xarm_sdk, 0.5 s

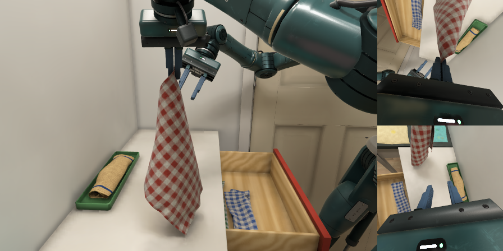R 571 -60 1065, 36 56 -75, 91 -2 42, 36. L 571 146 1146, 9 -52 -85, 98 18 0, 2. Base. Camera 481 665 1208, 11 -94 -32, -99 -11 0
right.set_servo_cartesian([571.5, -59.7, 1064.5, 150.6, -31.0, 105.1])
right.set_gripper_position(281)
left.set_servo_cartesian([570.9, 145.9, 1145.7, -179.8, 32.0, 100.2])
left.set_gripper_position(15)
base.move(0.0, 0.0, 0.0)

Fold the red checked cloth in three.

right.set_servo_cartesian([583.6, -11.0, 1034.7, 159.4, -46.8, 99.4])
left.set_servo_cartesian([571.0, 146.0, 1145.7, -179.7, 32.1, 100.3])
left.set_gripper_position(0)
base.move(0.1, 0.0, 0.0)
